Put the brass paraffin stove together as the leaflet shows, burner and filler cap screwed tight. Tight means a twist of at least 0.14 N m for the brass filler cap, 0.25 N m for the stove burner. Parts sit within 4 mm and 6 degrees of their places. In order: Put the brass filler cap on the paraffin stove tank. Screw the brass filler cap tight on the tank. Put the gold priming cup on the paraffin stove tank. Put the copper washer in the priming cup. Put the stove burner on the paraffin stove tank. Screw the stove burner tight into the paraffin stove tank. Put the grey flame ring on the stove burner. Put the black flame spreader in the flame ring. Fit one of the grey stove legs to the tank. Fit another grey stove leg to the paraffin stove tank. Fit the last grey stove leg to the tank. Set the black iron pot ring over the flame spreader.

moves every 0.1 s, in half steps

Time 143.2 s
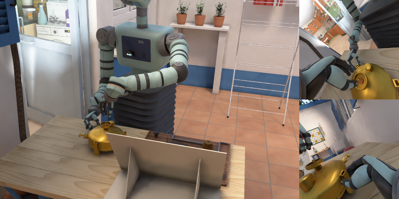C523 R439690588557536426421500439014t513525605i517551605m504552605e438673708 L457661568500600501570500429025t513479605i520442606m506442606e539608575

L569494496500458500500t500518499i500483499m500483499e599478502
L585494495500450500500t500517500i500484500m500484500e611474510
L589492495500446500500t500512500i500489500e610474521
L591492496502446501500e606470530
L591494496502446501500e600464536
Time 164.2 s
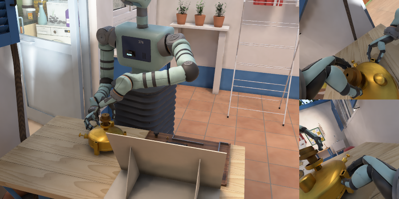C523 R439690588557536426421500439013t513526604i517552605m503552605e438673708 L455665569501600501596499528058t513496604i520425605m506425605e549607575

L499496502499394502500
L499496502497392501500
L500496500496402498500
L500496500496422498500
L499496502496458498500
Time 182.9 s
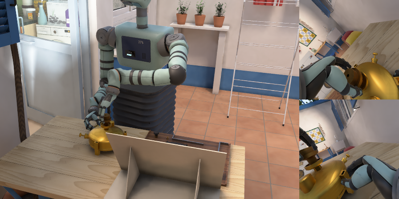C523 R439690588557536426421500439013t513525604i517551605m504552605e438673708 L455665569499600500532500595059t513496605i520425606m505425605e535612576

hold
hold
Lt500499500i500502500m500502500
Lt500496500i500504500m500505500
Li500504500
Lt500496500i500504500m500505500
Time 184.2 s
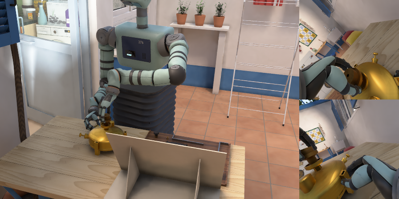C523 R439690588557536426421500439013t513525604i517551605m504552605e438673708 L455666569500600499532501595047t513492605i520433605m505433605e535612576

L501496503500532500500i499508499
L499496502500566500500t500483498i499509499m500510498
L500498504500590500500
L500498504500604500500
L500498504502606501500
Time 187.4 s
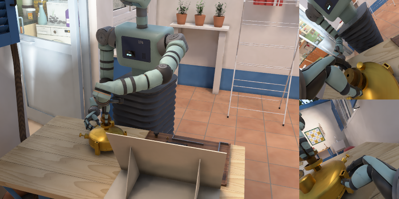C523 R439690588557536426421500439013t513525604i518551605m503552605e438673708 L455666570500600500527500404058t513496605i520426605m505425606e520612579

L502496501500408500500
L502496501500394500500
L502496501499390502500
L500496500499390502500
L500496500501394503500
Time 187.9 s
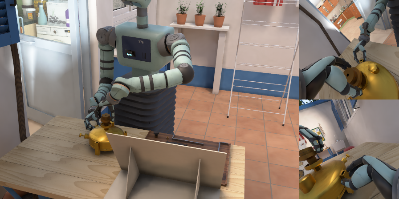C523 R439690588557536426421500439013t513525604i518551605m503552605e438673708 L455666569502600500595498470058t513496605i520426605m505425606e544609575

L501496503501400503500
L500496504499404502500
L500496504499406502500e505518503
L499496502499402502500
L500496500497394501500
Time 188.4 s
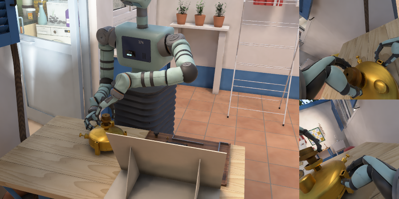C523 R439690588557536426421500439013t513525604i518551605m503552605e438673708 L455666569501600501581499558058t513496605i520426605m505425606e548608575

L499494502497396501500
L498494504497406501500
L499496502496430500500
L499496502496464498500
hold
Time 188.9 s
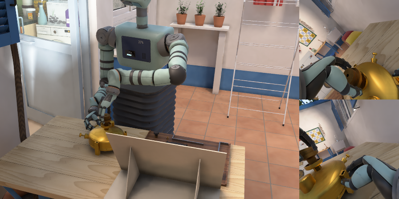C523 R439690588557536426421500439013t513525604i518551605m503552605e438673708 L455666569499600500532500595058t513496605i520426605m505425606e536612576

hold
Lt500499500i500502500m501502500
Lt500496500i500505500m501505500
hold
Lt500496500i500505500m500505500
Lt500496500i500505500m500505500
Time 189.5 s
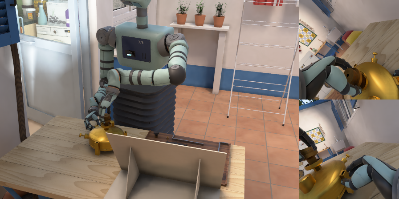C523 R439690588557536426421500439013t513525604i518551605m503552605e438673708 L455666569500600500532500595050t513493605i520431605m506430606e535612576

Lt500501500i500505500m500505500
Lt500499500i500501500m500501500
Lt500492500i499503500m500503499
Lt501485498i499506499m499506498
Lt501483498i499508499m499508498
L501496503500504500500t501483498i499509499m500509498
L501496503500532500500t501483498i499510499m500510498
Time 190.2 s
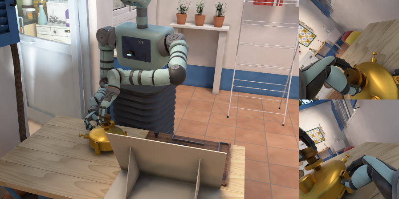C523 R439690588557536426421500439013t513525604i518551605m503552605e438673708 L455666569500600500536500593046t513491605i520432605m505432605e535612576

L501498503500564500500
L501498503500590500500m500509498
L503498504502604501500
L503498504502606501500
L502498505501604503500
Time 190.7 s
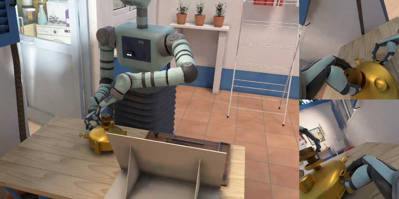C523 R439690588557536426421500439013t513525604i518551605m503552605e438673708 L455666570501600500595499531046t513491605i520432605m505433605e549608575

L501498503501602503500
L502498501500600500500
L501498503500602500500
L501498503502608501500t499483498
L503498504502612501500
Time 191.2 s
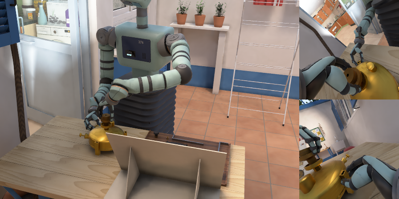C523 R439690588557536426421500439013t513525604i518551605m503552605e438673708 L455666570500600500578500438046t513491605i520432605m505433605e542611575

L503498504502612501500
L501496503501604498500
Rt503522492i499487495m501492497 L501496503501594498500
L501496503500568500500
L500496504498532499500
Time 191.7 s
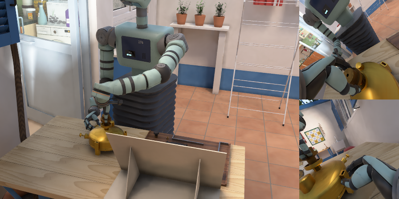C523 R439690588557536426421500439014t513525604i519551605m504552605e438673708 L455666570499600501510501401046t513491605i520433605m505433605e518612579

L503496504
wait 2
Lt500491499i500505499m500505499
Lt501500500i500500501m500501500
Lt500501500i500499500m500499500
Lt500501500i500498500m500498500
Lt500501500i500498500m500498500
Lt500502500i500497500m500497500
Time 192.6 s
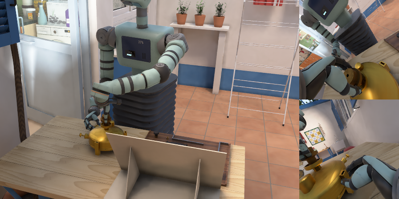C523 R439690588557536426421500439014t513525604i519551605m504552605e438673708 L455666570500600500509500400051t513494605i520430606m505430605e517611579

Lt500504500i500495500m500495500
Lt500503500
Lt500501500
hold
L501498503500480500500
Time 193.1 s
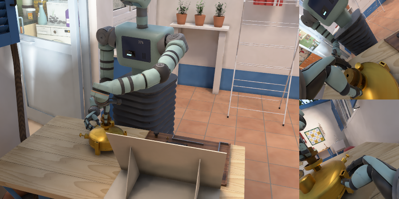C523 R439690588557536426421500439014t513525604i519551605m504552605e438673708 L455666570500600500511500401058t513496605i520426606m505426605e517611579

L501498503500448500500e549502486
L501496503500420500500
L502496501500400500500
L500496500499390502500
L500496500499388502500
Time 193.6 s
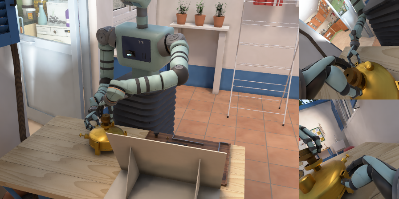C523 R439690588557536426421500439013t513525604i519551605m504552605e438673708 L455666569501600500582499443058t513496605i520426606m505426605e538612575

L502496501501394503500e572466495
L501496503500400504500
L500496504499404502500
L500496504500404500500e510508503
L499496502499404502500
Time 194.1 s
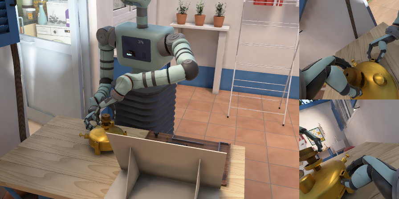C523 R439690588557536426421500439013t513525604i519551605m504552605e438673708 L455666570501600501595499533058t513496605i520426606m505426605e549605575

L500496500499398502500
Rt504522492 L500496500497392501500
L499496502496398500500
L499494502496414500500
L499494502496448498500
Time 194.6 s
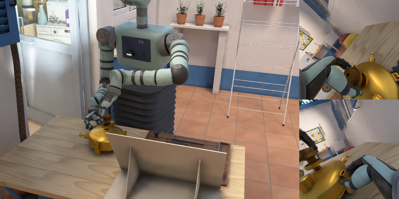C523 R439690588557536426421500439014t514525604i519551605m504552605e438673708 L455666569499600500536500593058t513496605i520426606m505426605e538611575

L499496502498480499500
L501498503498496499500
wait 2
Lt500498500i500501500m500502500
Lt500495500i500504500m500505500
hold
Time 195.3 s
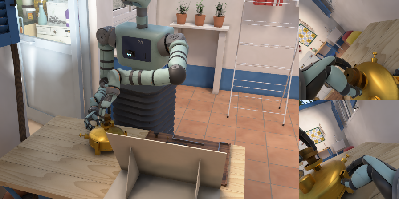C523 R439690588557536426421500439014t514525604i519551605m504552605e438673708 L455666569500600499532501595055t513495605i520427606m505428605e535612576

Lt500495500i500504500m500505500
Lt500496500i500504500m500505500
Lt500501500i500504500m500505500
Li500504500m500500499
Lt500494500i500501500m500502499
L501496503t501486499i499503500m500505499
Lt501481498i499506499m500508499
L502496501500504500500t501483498i499507499
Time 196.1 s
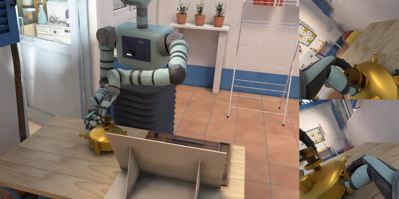C523 R439690588557536426421500439013t514525604i519551605m504552605e438673708 L455666569500600499532501595046t513491605i520432606m505432605e535612576

L502496501500532500500t501483498i499509499m500510498
L501496503500564500500
L501498503500590500500t500482497m500509498
L500498504502604501500
L502498505502608501500
